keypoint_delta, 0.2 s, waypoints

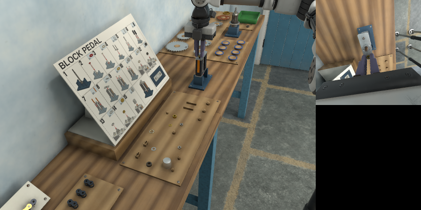R 134 496 967, 0 100 1, 90 0 -43, 11. Camera 643, -4 61 79, 100 7 0

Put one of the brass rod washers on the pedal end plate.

R500506500504500498496500502
